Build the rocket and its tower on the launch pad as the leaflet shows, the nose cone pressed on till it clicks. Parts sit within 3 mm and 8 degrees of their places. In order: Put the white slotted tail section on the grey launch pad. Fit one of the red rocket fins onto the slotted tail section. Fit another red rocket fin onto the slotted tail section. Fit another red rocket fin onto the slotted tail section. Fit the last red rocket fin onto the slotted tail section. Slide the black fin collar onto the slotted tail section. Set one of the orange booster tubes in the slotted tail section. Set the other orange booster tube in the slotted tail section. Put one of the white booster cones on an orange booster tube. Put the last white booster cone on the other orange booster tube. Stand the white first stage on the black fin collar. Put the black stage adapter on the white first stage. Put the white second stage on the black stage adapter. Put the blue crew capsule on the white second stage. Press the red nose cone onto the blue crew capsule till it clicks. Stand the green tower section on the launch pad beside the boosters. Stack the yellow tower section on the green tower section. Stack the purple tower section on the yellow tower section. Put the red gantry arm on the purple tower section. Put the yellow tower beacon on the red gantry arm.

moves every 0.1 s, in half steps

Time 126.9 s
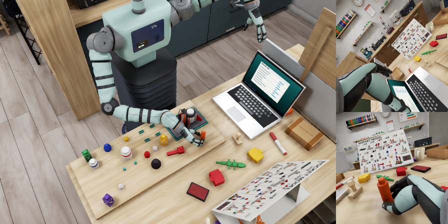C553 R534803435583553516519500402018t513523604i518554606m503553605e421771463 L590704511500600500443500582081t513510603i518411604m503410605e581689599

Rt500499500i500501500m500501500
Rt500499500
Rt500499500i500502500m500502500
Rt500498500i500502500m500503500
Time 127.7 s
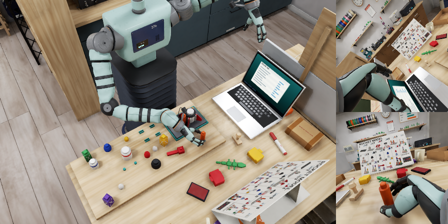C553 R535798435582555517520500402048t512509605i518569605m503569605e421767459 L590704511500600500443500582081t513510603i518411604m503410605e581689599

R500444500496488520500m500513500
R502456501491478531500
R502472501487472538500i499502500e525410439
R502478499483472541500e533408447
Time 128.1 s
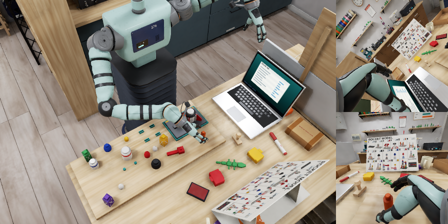C553 R535791435566571523534499406067t512499604i518579605m503579605e424755450 L590704511500600500443500582081t513510603i518411604m503410605e581689599

R501476498481472542500
R502476501477470541500
R504476501475470541500
R504478501474470538500
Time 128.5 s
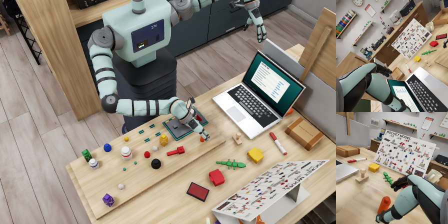C553 R535787435536591520554497416067t512499604i517579605m503579605e432738443 L590704511500600500443500582081t513510603i518411604m503410605e581689599

R503478503473470536500
R503478503471472533500
R501480504470474529500
R501486504477480520500
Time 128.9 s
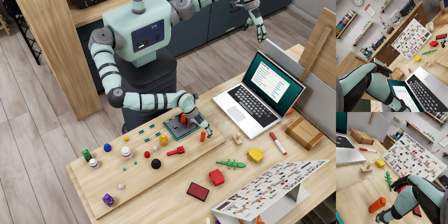C553 R535784435509600503572495431067t512499604i517579605m503579605e440729443 L590704511500600500443500582081t513510603i518411604m503410605e581689599

R501492502488488513500
R498494499494496507500
hold
hold
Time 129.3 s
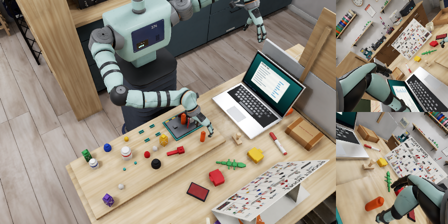C553 R536783435503600497576496435067t512499604i517579605m503579605e443727443 L590704511500600500443500582081t513510603i518411604m503410605e581689599

hold
R499512504t500506500i500493500m500494500
R499526504t500512500i500487500m500489500
R499530502t500512500i500487500m500488500e507514506
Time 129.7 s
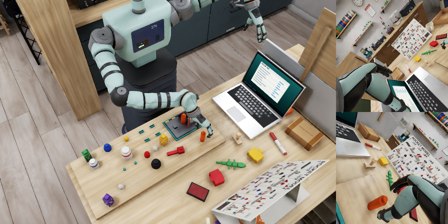C553 R536787435503600497576496435052t512507605i517570605m503571605e443729444 L590704511500600500443500582081t513510603i518411604m503410605e581689599

R498530499t500511500i500487500m500488500e507512506
R498524501t500511500i500488500m500488500
R498514501t500510500i500489500m500488500
R496506501t500510500m500489500
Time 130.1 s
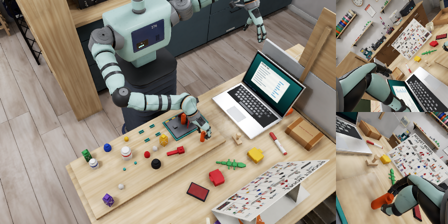C553 R536792435503600497576496435025t512519605i517556605m503557605e444731445 L590704511500600500443500582081t513510603i518411604m503410605e581689599

Rt500510500i500496500m500495500
Rt500504500m500496500
Rt501502499i500496499m500500499
R498496501t501506498i500492498m501498499
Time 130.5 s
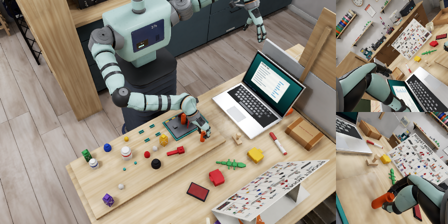C553 R536792435503600497576496435019t512522605i517555605m503552605e444732445 L590704511500600500443500582081t513510603i518411604m503410605e581689599

R498486501t502512496i500490497m501497498
R497472503
R494450513t501513496i499489497m500496499
R492428527
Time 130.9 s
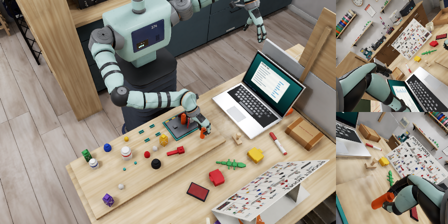C553 R535785437503600497576496435017t512523604i518554605m504551604e443729444 L590704511500600500443500582081t513510603i518411604m503410605e581689599

R492406539
R491392550e501434490
R488386559
R488386567
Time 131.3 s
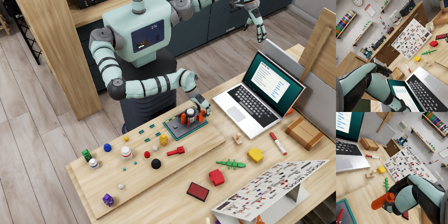C553 R534762449504600497576495435017t512523604i517554606m504551604e443716442 L590704511500600500443500582081t513510603i518411604m503410605e581689599

R486398581502502501500
R484422589
R485492583
R488564569
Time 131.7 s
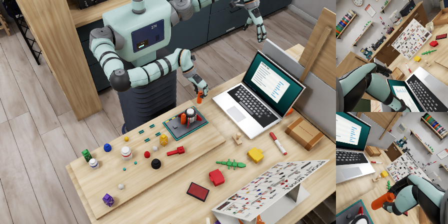C553 R531754467504600497575495434017t512523604i517554606m504551604e447705444 L590704512500600500443500582081t513510603i518411604m503410605e581689599

R491604545499502502500
R493614523
R495602511502500501500
R494580507
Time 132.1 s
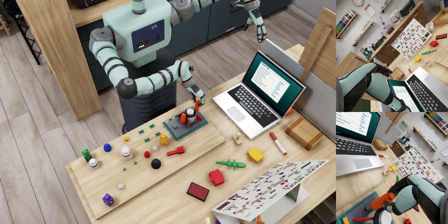C553 R530778472503600497574496433017t512523604i517554606m504551604e451719446 L590704511500600500443500582081t513510603i518411604m503410605e581689598

R495554503
R497530503
R498512501
hold
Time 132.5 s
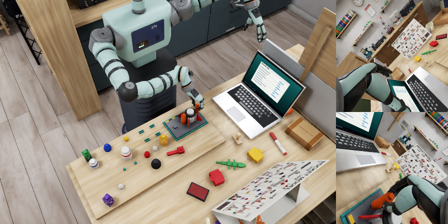C553 R530784472503600497574496433017t512523604i517554606m504551604e451725447 L590704511500600500443500582081t513510603i518411604m503410605e581689599

hold
hold
R496498501
R496498501499500498500
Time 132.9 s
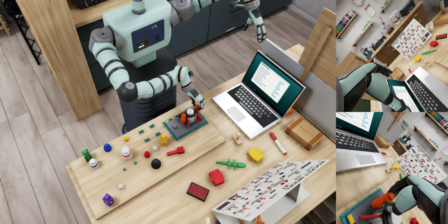C553 R530784472503600497574496433017t512523604i517554606m504551604e451725447 L590704511500600500443500582081t513510603i518411604m503410605e581689599

R498500499499500496500
R498504499498500493500
R496506499
R496504499
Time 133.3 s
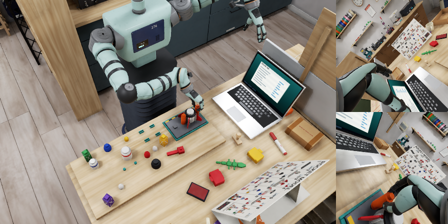C553 R530786471506600496574493433017t512523604i517554606m504551604e450727447 L590704511500600500443500582081t513510603i518411604m503410605e581689599

R498504501501500498500
R498506501
R498506501
R498506501
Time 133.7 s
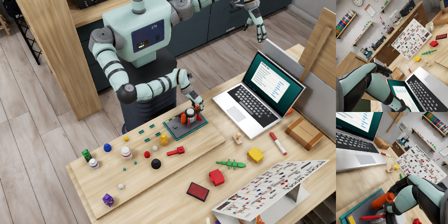C553 R530788472507600497574493433017t512523604i517554606m504551604e450728447 L590704511500600500443500582081t513510603i518411604m503410605e581689599

R498506501
R496506501
hold
Rt502510498i500490497m500498499
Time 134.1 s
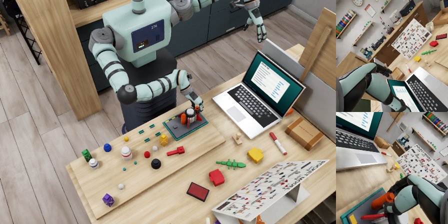C553 R530789471507600497574493433017t512523604i517554606m504551604e449730447 L590704511500600500443500582081t513510603i518411604m503410605e581689599

hold
hold
Rt501506499i500495499m500499500
R498496499t500501500i499500500m500500501
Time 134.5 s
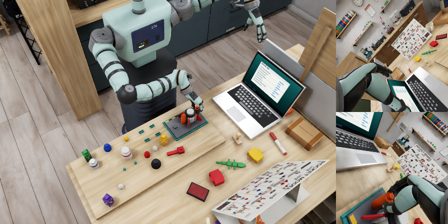C553 R530789472507600497574493433018t513522604i518554606m503551605e449730447 L590704511500600500443500582081t513510603i518411604m503410605e581689599

Rt500499500i500501500m500501500
R498496501t500499500i500502500m500502500
Rt500498500i500502500m500503500
Rt500498500i500503500m500503500
R498496501t500492500i500509500m500511500
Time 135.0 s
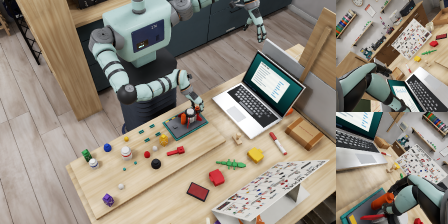C553 R530789472507600497574493433024t512519605i518557606m503554605e450729447 L590704511500600500443500582081t513510603i518411604m503410605e581689599

R498484501t500487500i500513499m500516500
R492472498t500483500i500517500m500518501
R475462480t500485500i500516500m500517500e476466482
R452454458501498502500t500491500i500510500
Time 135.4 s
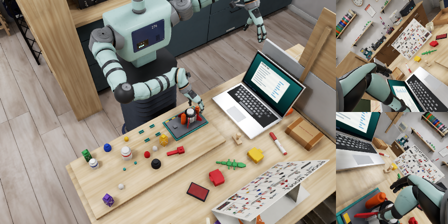C553 R527782468507600496574492434062t512502605i518577606m503575606e447725445 L590704511500600500443500582081t513510603i518411604m503410605e581689599

R427462438501496504500
R407478422500494506500
R401490414501494504500
R401498414501492502500
